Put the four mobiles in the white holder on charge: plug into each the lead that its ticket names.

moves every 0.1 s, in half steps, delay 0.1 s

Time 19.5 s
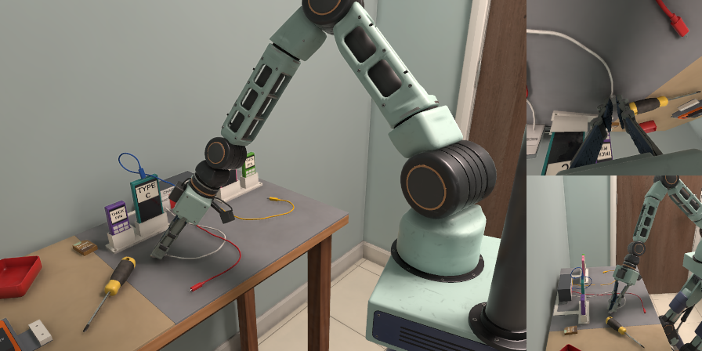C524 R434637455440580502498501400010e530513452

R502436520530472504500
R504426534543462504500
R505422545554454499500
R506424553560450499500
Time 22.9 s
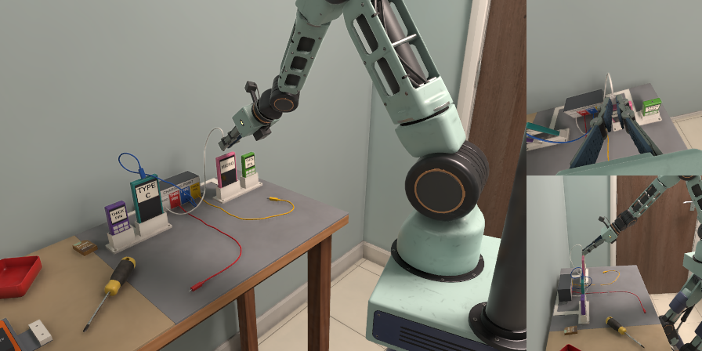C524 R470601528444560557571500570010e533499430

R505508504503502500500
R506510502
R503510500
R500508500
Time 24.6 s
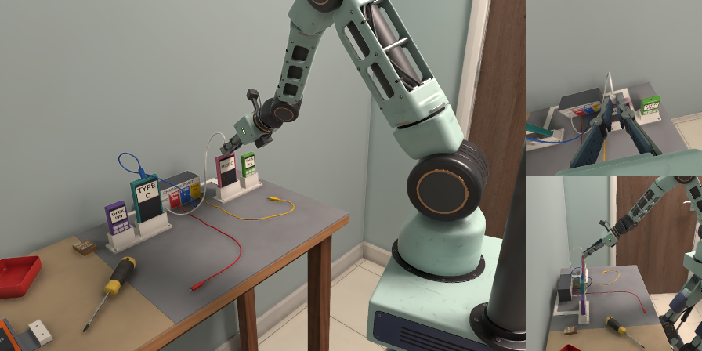C524 R471606529444558559572498570010e528502431

hold
R501522498
R503514500
R500506500495500496500
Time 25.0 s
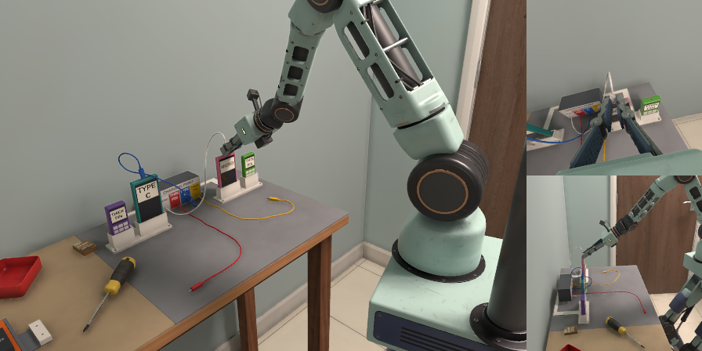C524 R471606529444558559572498570010e528502431

R500500500498500499500
R500498500
hold
hold
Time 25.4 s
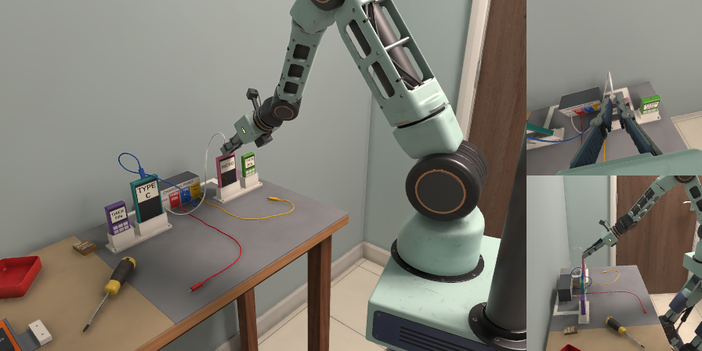C524 R471606529444559558571498570010e529501431

hold
R500496500
hold
hold
hold
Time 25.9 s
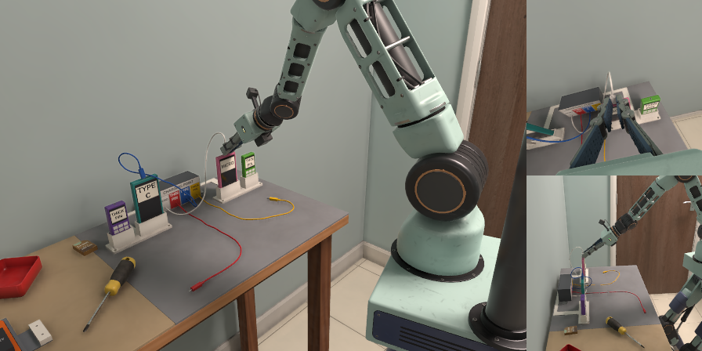C524 R471605529444560558572499570010e530501431

R500502500
R500504500500500500517
hold
hold
hold
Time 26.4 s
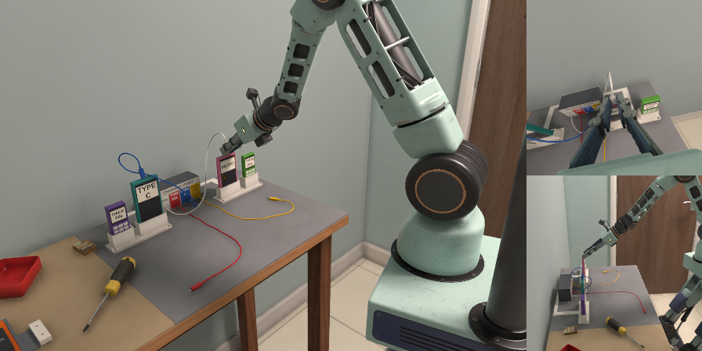C524 R471606529444560558571499570020e530501431

hold
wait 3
R500502500
hold
R500502500
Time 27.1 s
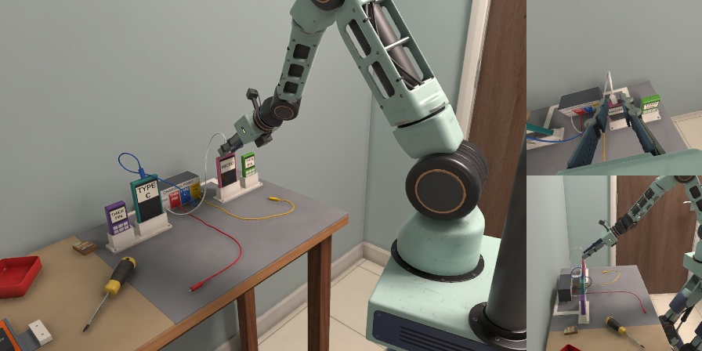C524 R471606529444560558571499570028e529501431

hold
hold
R502498497
R507498495
R510496490502498497500
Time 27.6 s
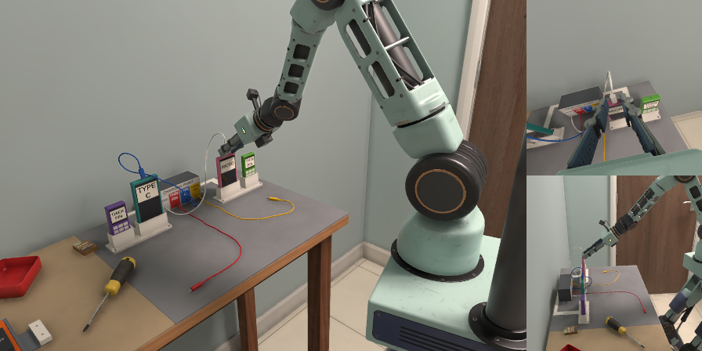C524 R472606528444560558571499570028e530501431

R517496485506492492500
R522496482514478483500
R526496480522464472500
R531498481530454462500
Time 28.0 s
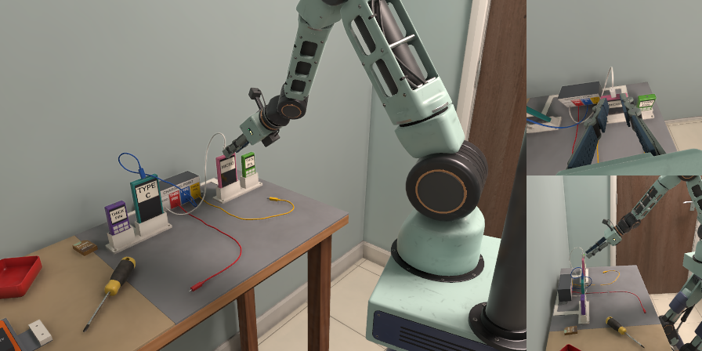C524 R475605525444561556562486577028e532499429

R532498479535446459522
R535502482538442456500e507494491
R537504486539440457500e503496492
R537506489538440459500
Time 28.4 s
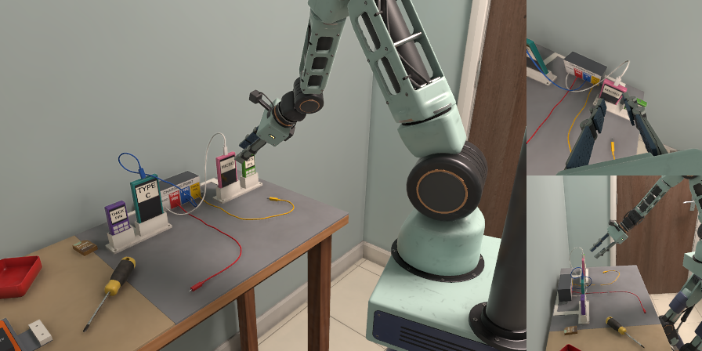C524 R484605521442565549511447584050e535497426

R539510493541438458500
R537512496539438460500
R537516496541436461500
R536518500540436463500
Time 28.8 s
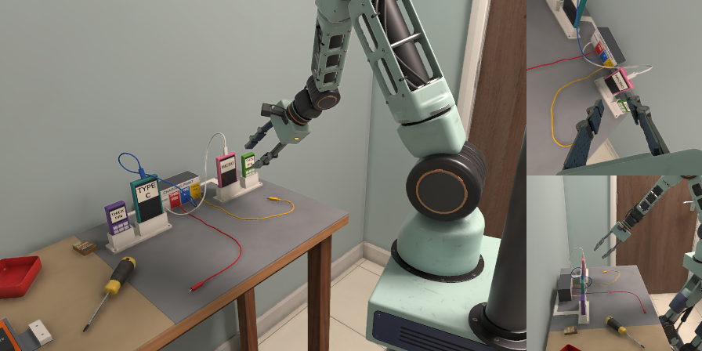C524 R491607519441569543463430561050e535497427

R534522502539436464500
R533526503540434465500
R530528504542434467500
R526530505543434468500
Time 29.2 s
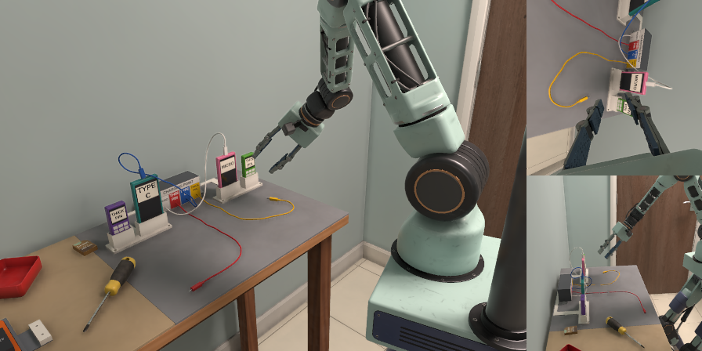C524 R499613520441573535423436505050e533501434

R522532505542434469500e478524528
R519534505539434470500
R516534505541432471500
R515534504540430473500
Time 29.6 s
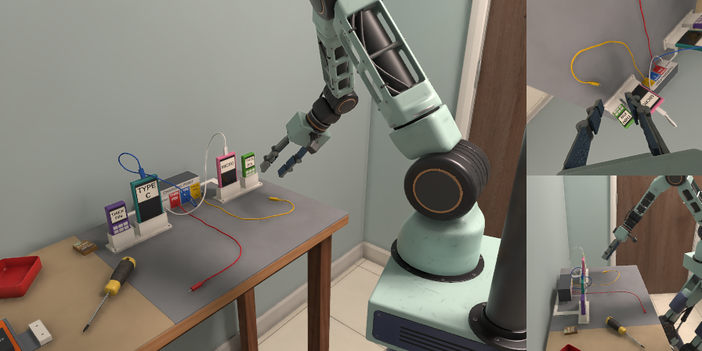C524 R504620521443577528423462448050e529506440

R510532503538432474500
R504528501536438477500
R503524500532446482500
R503520500523460487500
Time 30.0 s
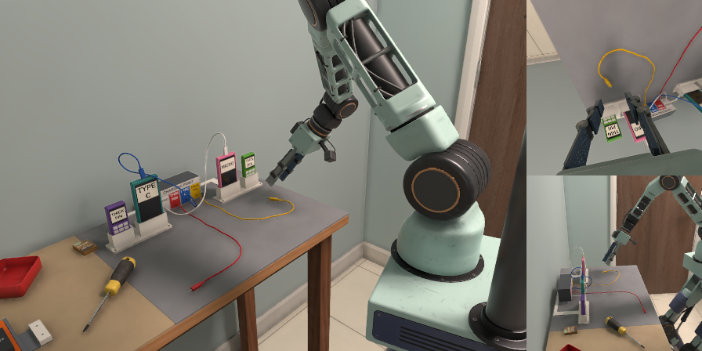C524 R505627521444580523453492412050e527510445

R502514501513476493500
R500508500505490497500
R500504500
hold
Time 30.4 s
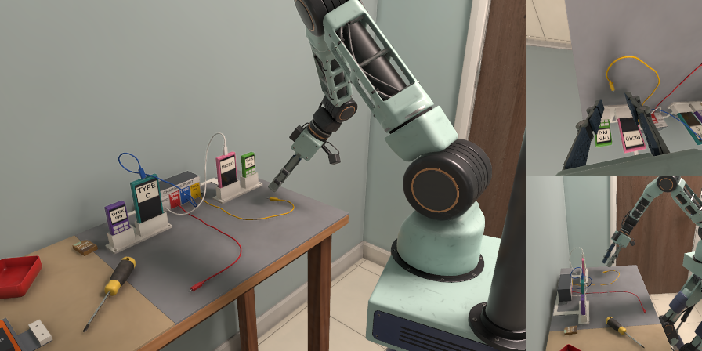C524 R505629521445581521463499407050e526511446

hold
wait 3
R498506499500500500473
R497514500
R496526502
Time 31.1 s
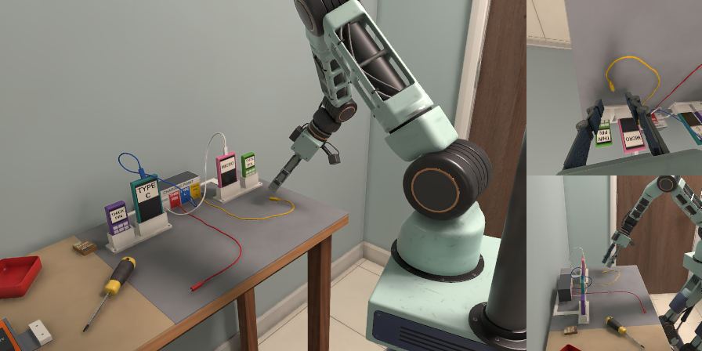C524 R505629521445581521463499407048e526512447

R493534502500502500500
R493534502
R496532502501500498490e483522512
R497522500
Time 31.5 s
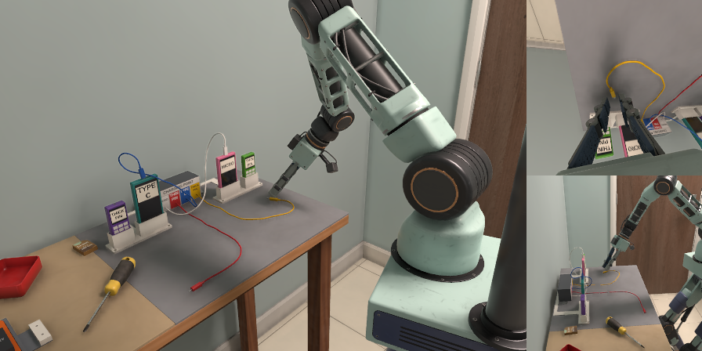C524 R504636522445581522462499407023e524515450

R498514499
hold
hold
hold
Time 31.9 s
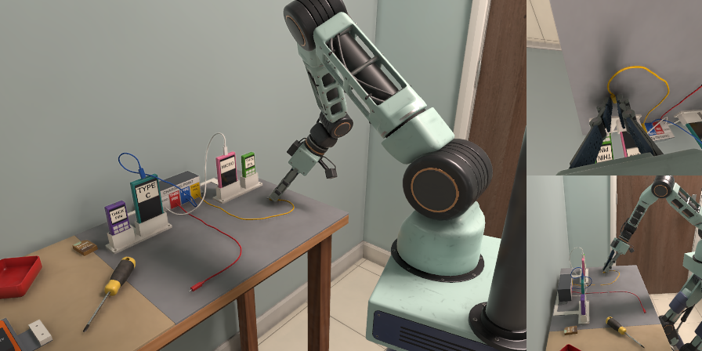C524 R504639522445581522463500407013e522518451

R500500500500500500487
hold
hold
hold
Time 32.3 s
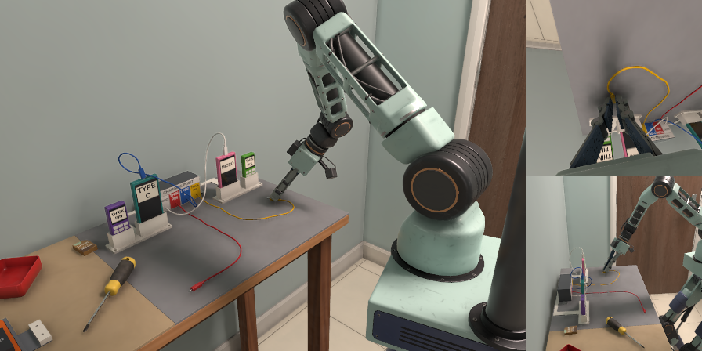C524 R504639522445581522463500407008e522518451

hold
hold
hold
hold
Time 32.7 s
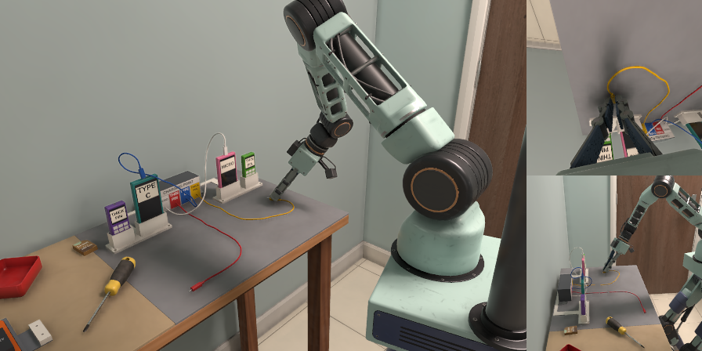C524 R504639522445581522463500407007e522518451

R498492499
R497482498499502502500
R493466492495510503500
R487452487489520507500
R476442476481534511500
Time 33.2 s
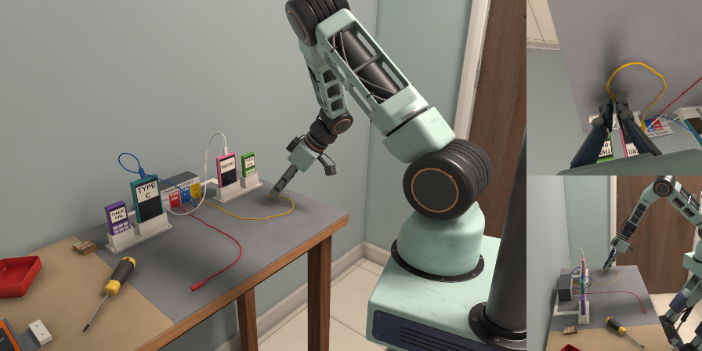C524 R503635521445581522460498409007e523515449

R465438464474548517500
R452438454467558522500
R443440447463564524500
R438444443462566526500
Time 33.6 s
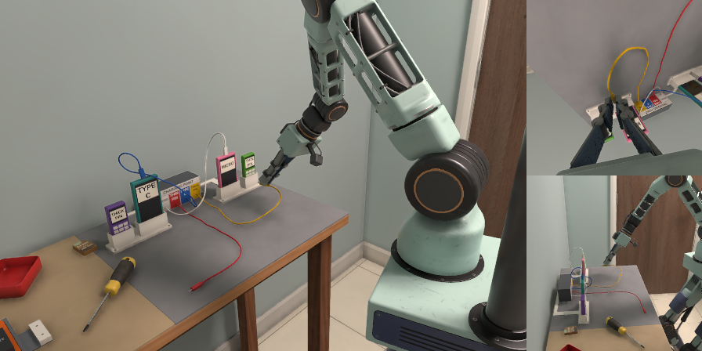C524 R494621513443578527430472434007e529501431

R435448441460566527500
R432452441458566531500
R429456441458566531500
R428460443460564532500
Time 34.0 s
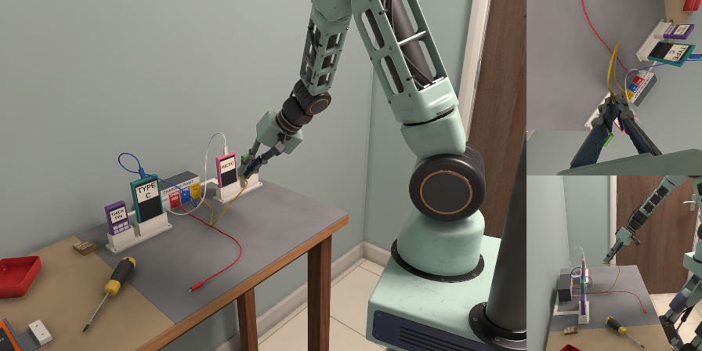C524 R480610500442574533419443487007e539493418

R423460442461564533500
R422464444460562535500
R421466445460562535500
R419468448460560537500
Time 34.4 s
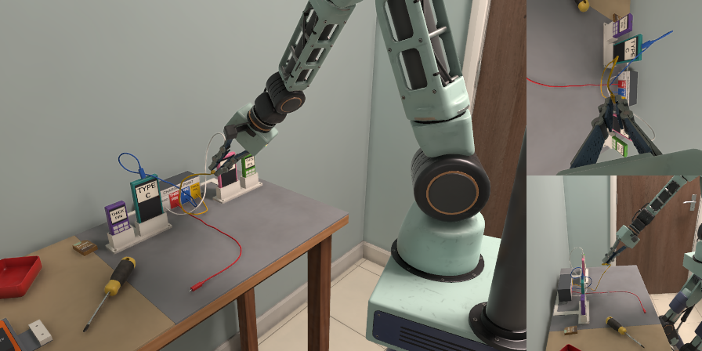C524 R463601487441570540443429541007e543490410

R417470450462560539500
R415472453462560539500
R412474456461560540500
R409478461461560543500
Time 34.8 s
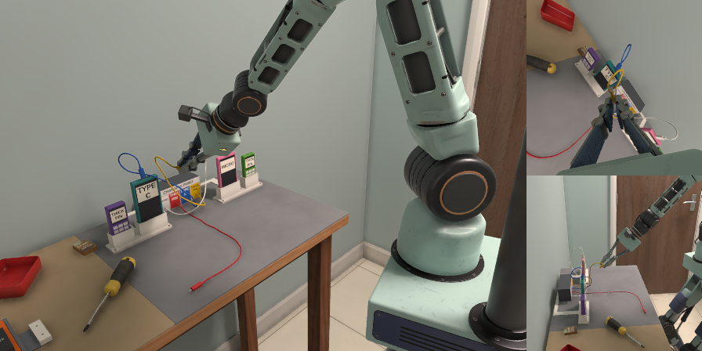C524 R447596477441567545483435575007e539491402

R406484464461560543500
R406492471462558544500
R409500479464554545500
R417514488466550542500
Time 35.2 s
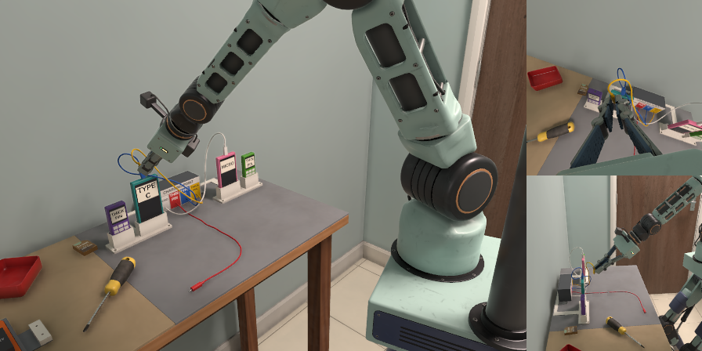C524 R427592469442563552537464586007e524499387

R430528495471542536500
R450540502482530526500
R471546505488518518500
R486540502
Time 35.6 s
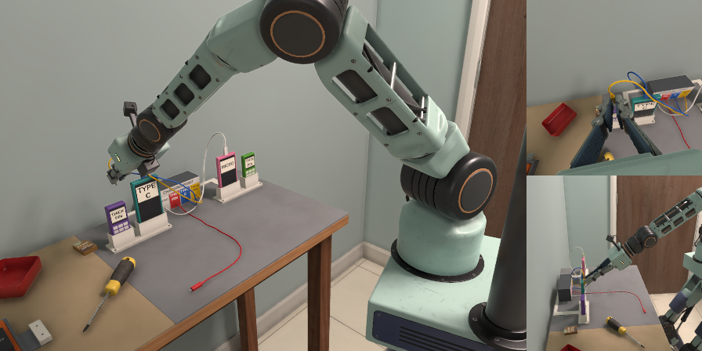C524 R411597467443559557568496573007e509512378

R497532500
R501520496
R501510498500500500500
hold
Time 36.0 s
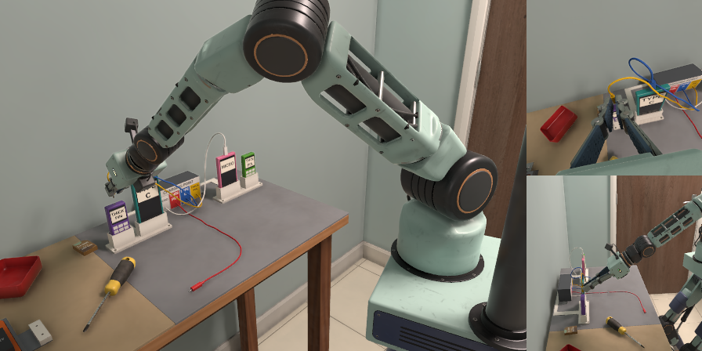C524 R409605467442558557571500571007e505516379

hold
hold
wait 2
R499504502498502499500
R499508502
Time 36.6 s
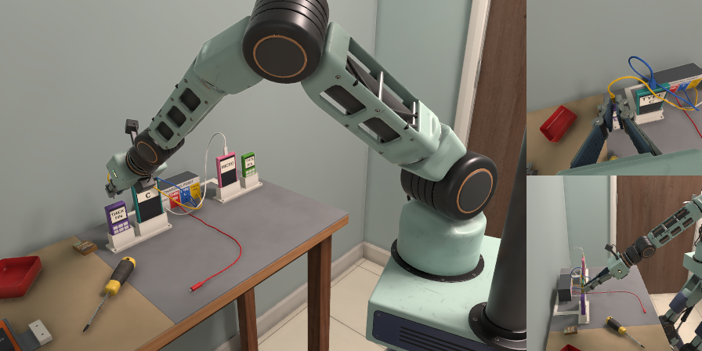C524 R410605467442559557571501571007e505516379

R499510502
R497510500499500502500
R497510500
R498510499
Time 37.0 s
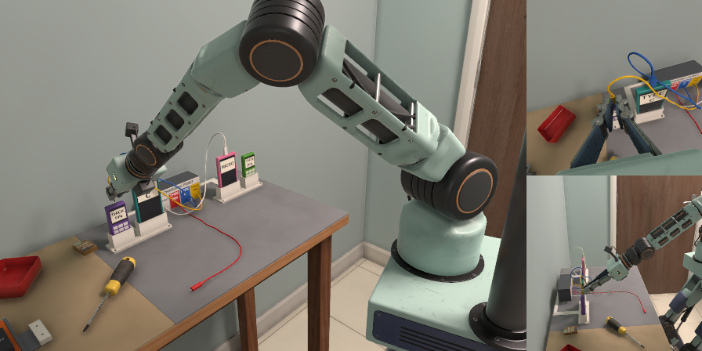C524 R409607468443559557571501570007e504517379

R501508498
R502508501
R502506501
R500506500
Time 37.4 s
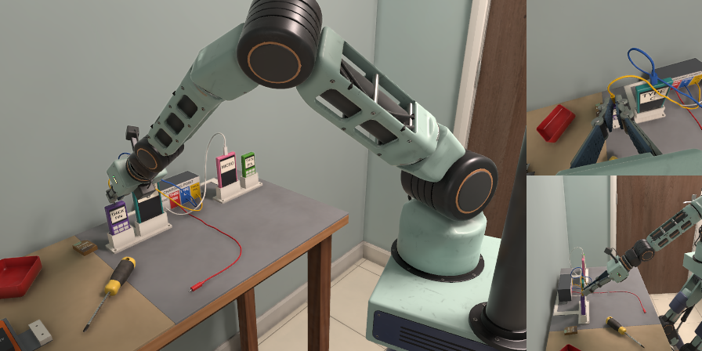C524 R409609468443559557571501570007e503518379

hold
hold
hold
R500512500
R500520500
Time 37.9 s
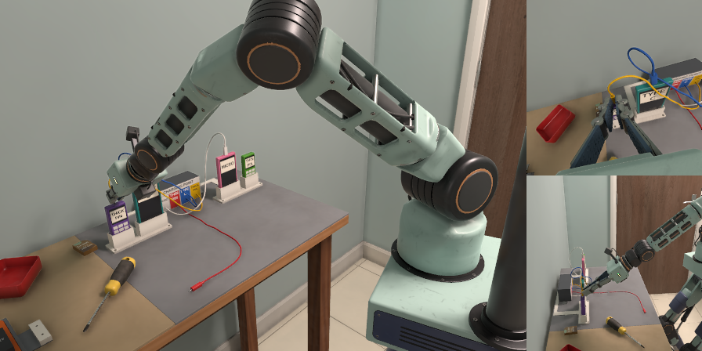C524 R409609468442558557571502570007e503519379

R501528498497500498500
R501534498
R500534500497500495500
R501534498
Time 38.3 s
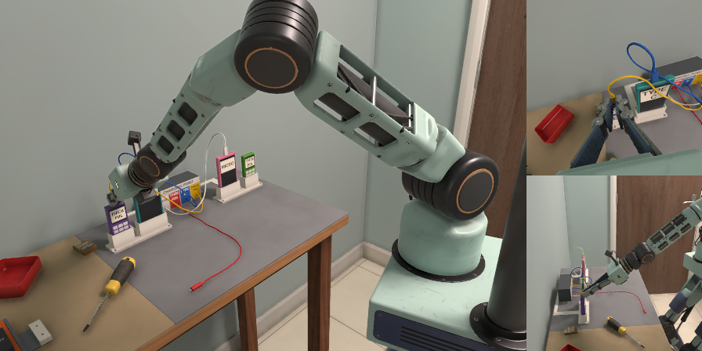C524 R409611468442557557571502570007e502520380

R501536498
hold
R501526498
R501516498495500493500
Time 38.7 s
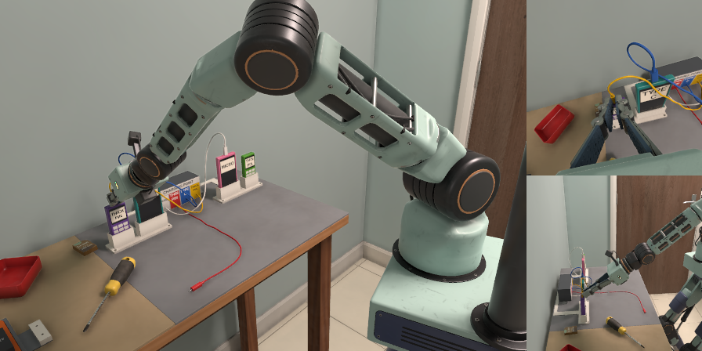C524 R409611468442557558571502570007e501520379

R500508500
R500500500497500498500
R500498500498500499500
R500496500
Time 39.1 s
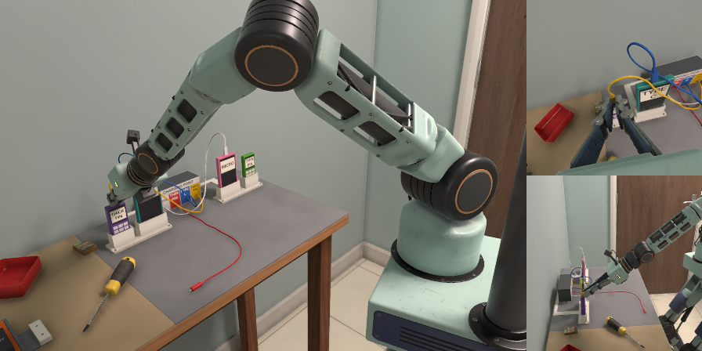C524 R409611468443559557571502570007e502519380

hold
hold
hold
R500502500
R500504500502500501520
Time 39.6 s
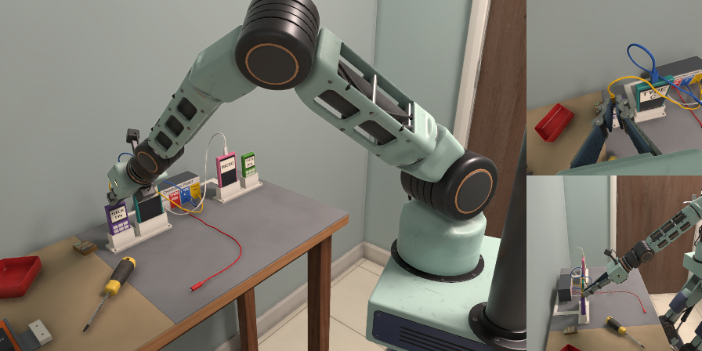C524 R409610468443559557571502570007e503519380

R500504500
hold
hold
hold
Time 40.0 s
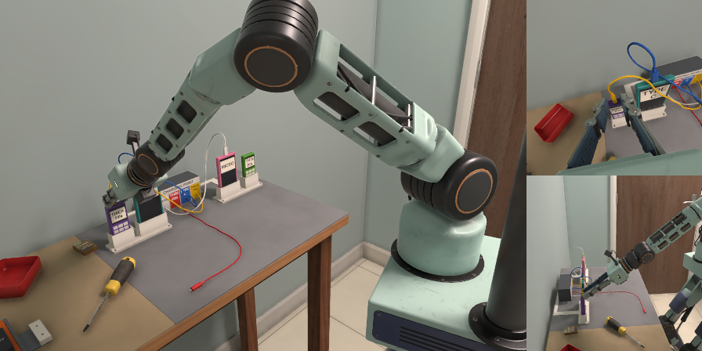C524 R409611468443559557571501570028e502519380

hold
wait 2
R507500495
R513498487
R523494477496500502500
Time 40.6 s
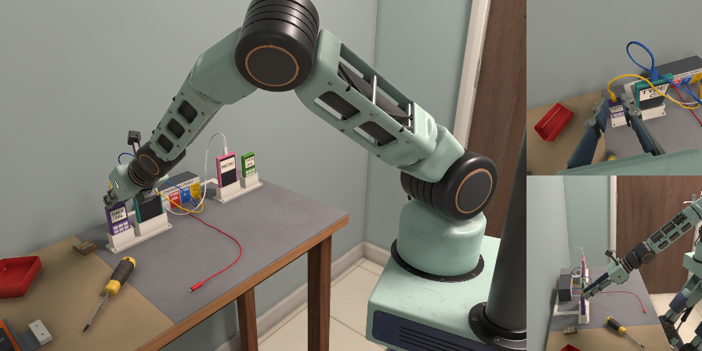C524 R410611466443559557571501570028e503518379

R534492470489502507500
R544494464475504516500e551442535
R549498460461508523500e566424578
R553498458448510527500e577422612
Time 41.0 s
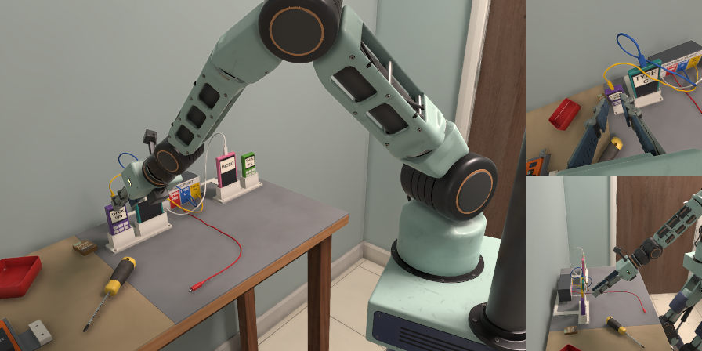C524 R418610460439561550572517567028e510511381

R551496458439512528522e582434619
R545498462441512522500e573454604
R538500469448510515500e561470587
R534502470453508511500e556480580
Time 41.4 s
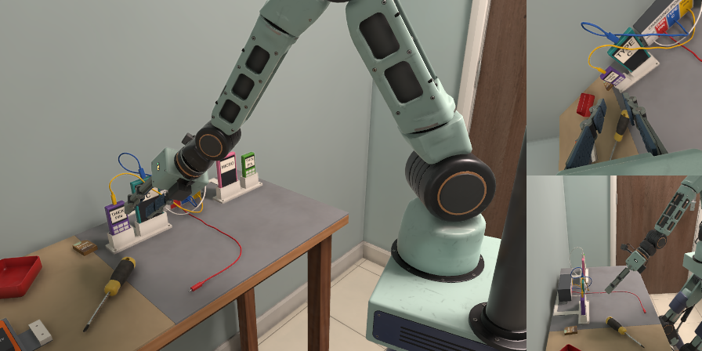C524 R430610451430566528570557543050e529496407

R533502475455510508500e551486574
R531504476456510504500e548492568
R530504478458510502500
R530506478458510502500
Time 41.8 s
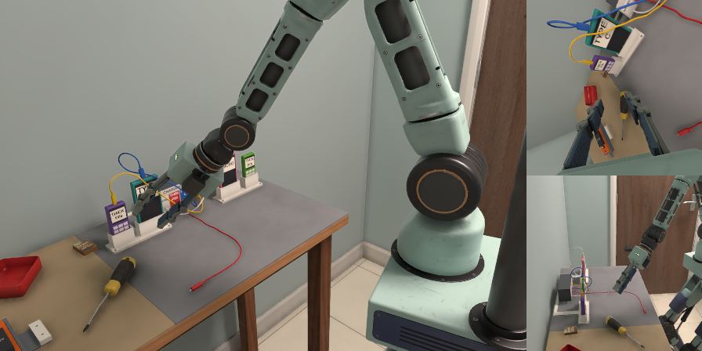C524 R436610446429569514570568521050e537494418

R530506478457510499500
R530508478460512496500
R531508481461512495500
R530510478459512493500
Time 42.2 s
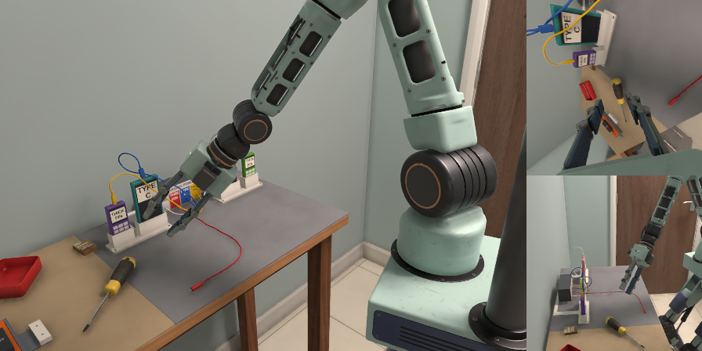C524 R444612441431572498572568490050e550496437

R536512480453516488500
R544516474444522481500
R548520472439526474500
R549532467438528466500
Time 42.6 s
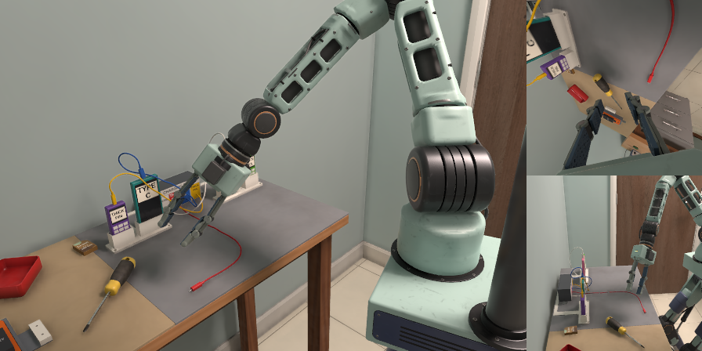C524 R452615437438576482575552459050e563507459

R542540469443528463500
R533544478453528463500
R521540486468522467500
R512536492480514477500
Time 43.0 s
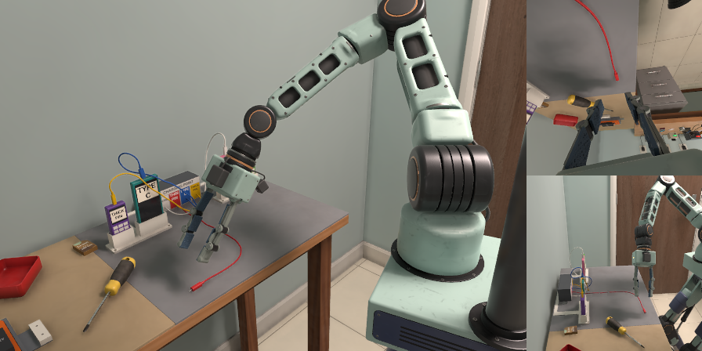C524 R460624432453580463571510430050e568523474

R505526497492508488500
R503514500
R500506500
R500502500500500500500
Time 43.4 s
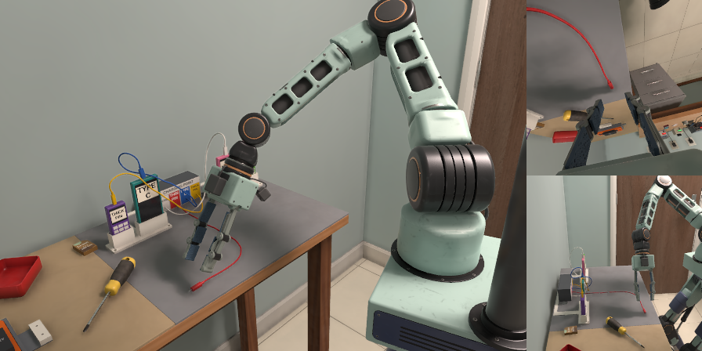C524 R461629431457581461568500426050e564526475

hold
hold
hold
R498508499500498500473
R496518499500494500500e492522514
